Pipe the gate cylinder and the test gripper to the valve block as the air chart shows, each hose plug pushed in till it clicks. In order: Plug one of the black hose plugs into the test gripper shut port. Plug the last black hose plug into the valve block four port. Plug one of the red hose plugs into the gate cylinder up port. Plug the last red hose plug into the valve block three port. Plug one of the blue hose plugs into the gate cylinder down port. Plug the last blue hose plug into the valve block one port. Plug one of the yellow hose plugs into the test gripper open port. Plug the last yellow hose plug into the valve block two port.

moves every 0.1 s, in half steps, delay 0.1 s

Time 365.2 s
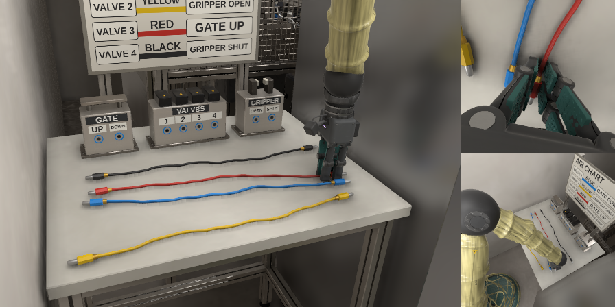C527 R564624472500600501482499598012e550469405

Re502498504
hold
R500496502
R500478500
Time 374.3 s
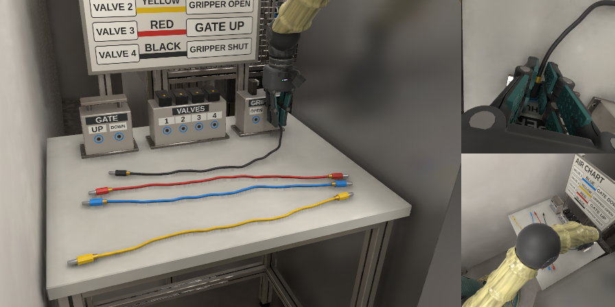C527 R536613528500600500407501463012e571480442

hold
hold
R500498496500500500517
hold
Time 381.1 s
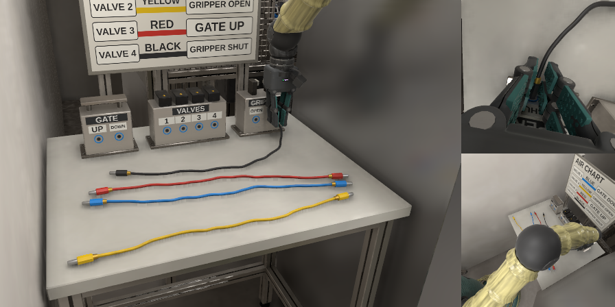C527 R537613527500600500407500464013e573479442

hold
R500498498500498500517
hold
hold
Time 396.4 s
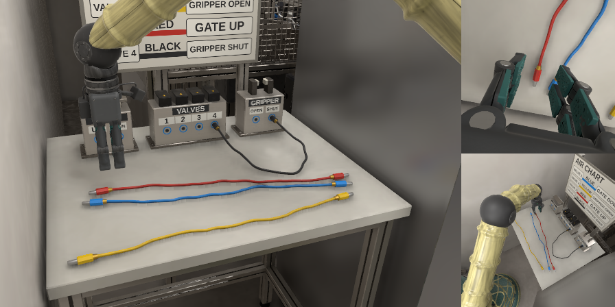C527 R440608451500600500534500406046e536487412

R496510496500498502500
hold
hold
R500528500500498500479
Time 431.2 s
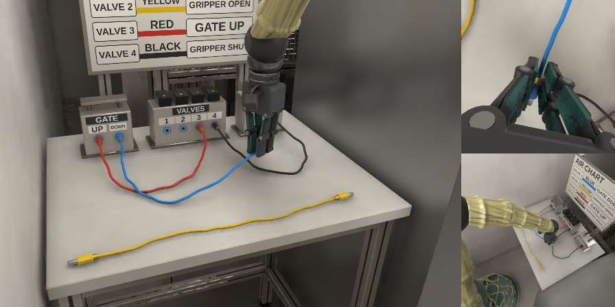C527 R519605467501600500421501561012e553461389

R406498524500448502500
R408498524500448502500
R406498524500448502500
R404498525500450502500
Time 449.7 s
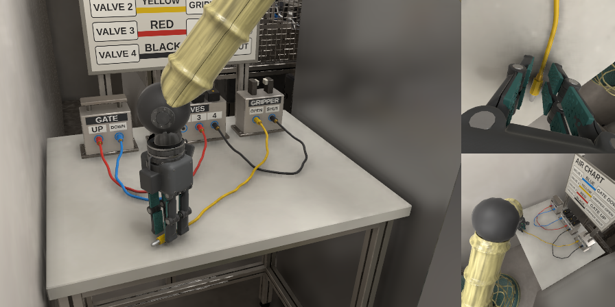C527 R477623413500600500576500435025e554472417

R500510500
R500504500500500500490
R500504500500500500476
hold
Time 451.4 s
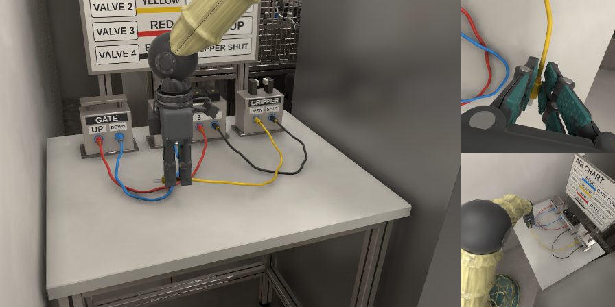C527 R479606434500600500516500401012e563464414

R509498580502554500500
R509498580500554500500
R506498578500552500500
R506498578502552500500
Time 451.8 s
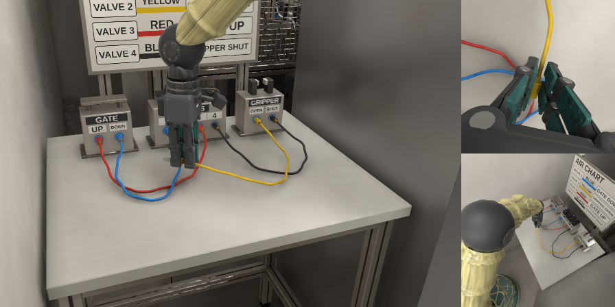C527 R481605451500600499476499403012e562466415

R507498580502552500500
R506498578502552500500
R507498580502554500500
R506500578500554500500
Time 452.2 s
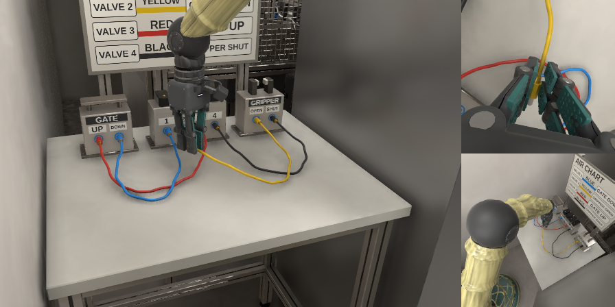C527 R482605469500600500440500420012e559469417

R502508576500552500500
R498516577502552500500
R490530572502548498500
R483538564502542500500
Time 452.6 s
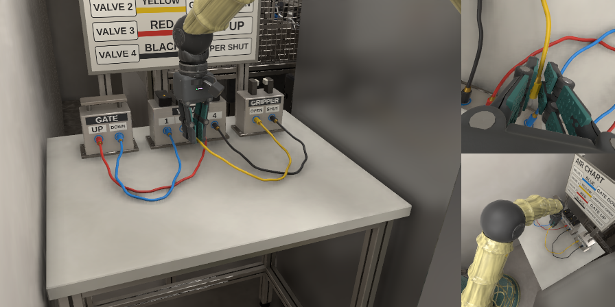C527 R482607486500600500413500450012e553475420

R480532556502526500500
R483518546
R491506527
R497500508
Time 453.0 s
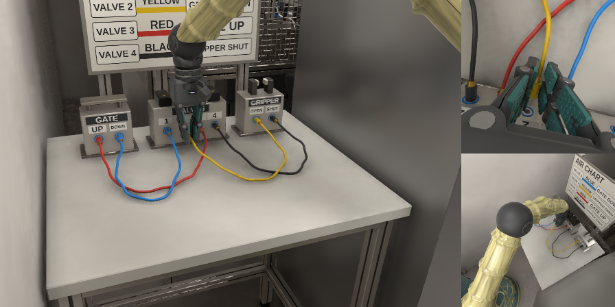C527 R478613497501600500407501464012e546485426

hold
hold
hold
hold
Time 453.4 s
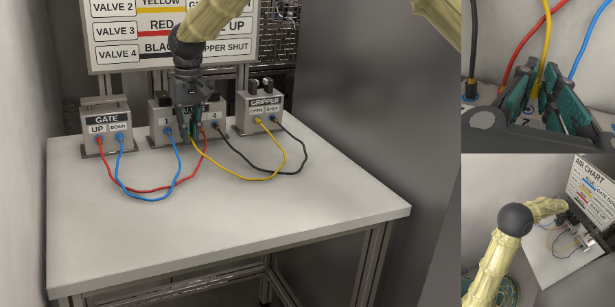C527 R478613497500600500407500464012e546486426

R497498506
R493498513
R494502515
R495506513
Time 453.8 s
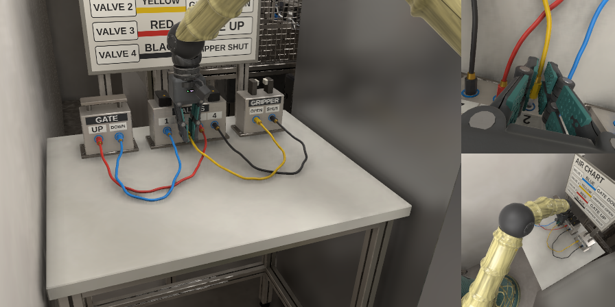C527 R477613499500600500407500464012e546487427

R495502511
R495498511
hold
R496500504500500502500
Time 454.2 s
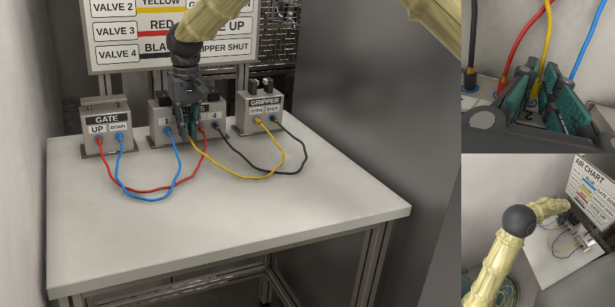C527 R476613502501600500407501464012e545489429

hold
hold
R495500513
R492500521504500502500
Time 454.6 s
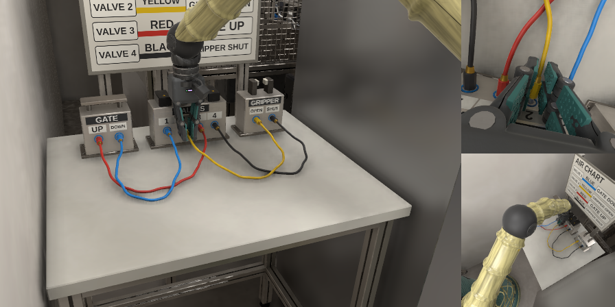C527 R476613502500600500407500464012e545489429

R492500521
R490500521
hold
hold
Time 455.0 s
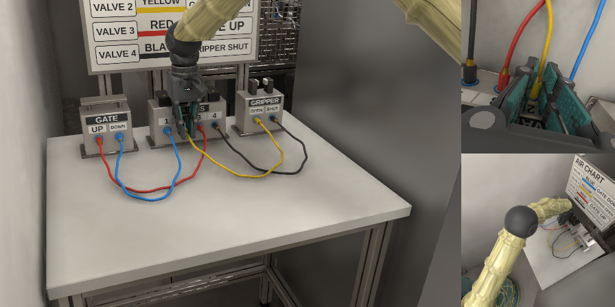C527 R475613504500600500407500464012e545491431

R498500504502500502500
R502500496
hold
R502500496500500500500
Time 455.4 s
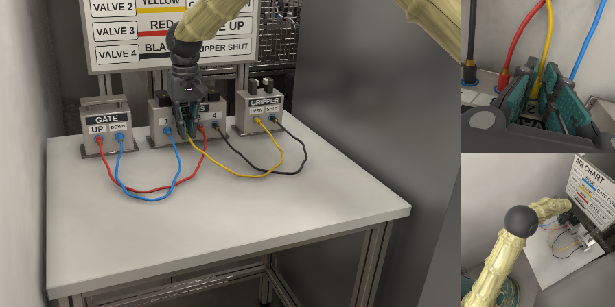C527 R475614504499600501407500464012e545491430

hold
hold
R502500496500500498517
hold
hold
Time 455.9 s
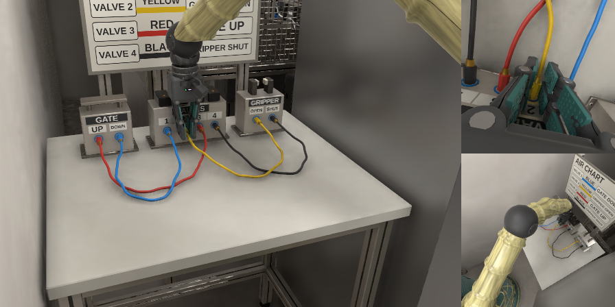C527 R475614504500600501407500464021e545490430

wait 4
R500498498
hold
R500498498
hold
hold
R503474492
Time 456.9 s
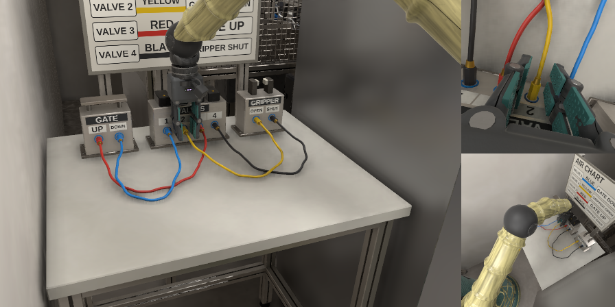C527 R476613503500600500407500464030e545490430

R506446481500500500530
R511424469
R516418458500500500540
R519420450498500500540
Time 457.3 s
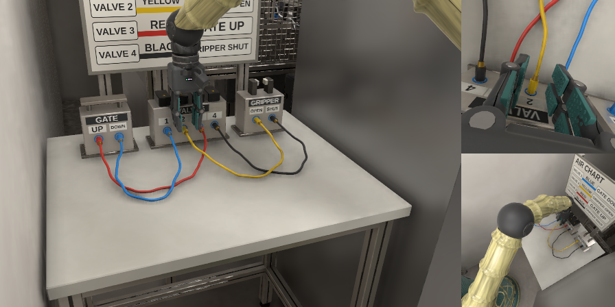C527 R477604500500600500407500464046e548483425

R522424441498500500540
R523426437500500498528
R523428435500500498500
R522436439
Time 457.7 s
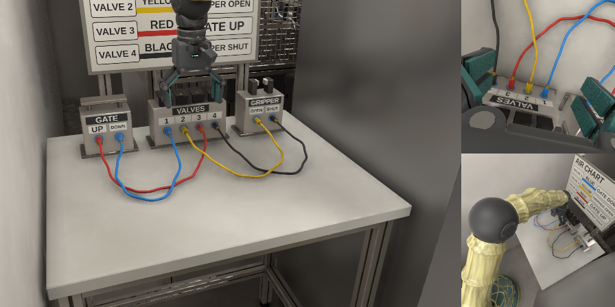C527 R482587488500600501407500464112e556469414

R519446450
R511468471
hold
hold
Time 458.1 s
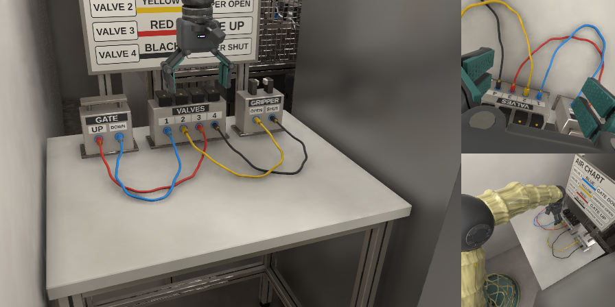C527 R486576478500600501407500464112e562461404

R498502500
R500498498
hold
hold
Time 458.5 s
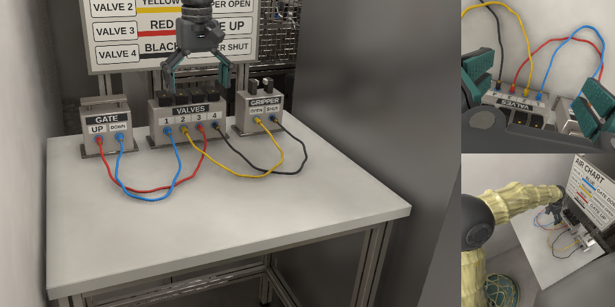C527 R485576478500600500407500464112e562461404

hold
hold
hold
hold
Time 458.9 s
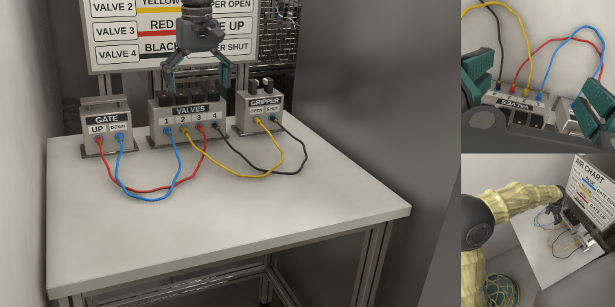C527 R485576478500600500407500464112e562461405

hold
hold
hold
hold
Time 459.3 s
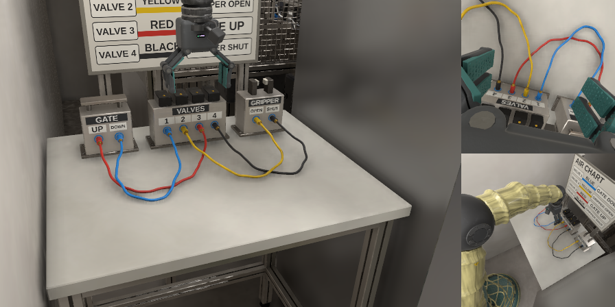C527 R485576478500600500407500464112e562461405

hold
hold
hold
hold
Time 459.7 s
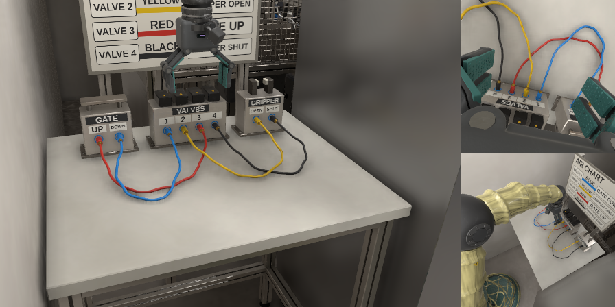C527 R485576478500600500407500464112e562461405

done
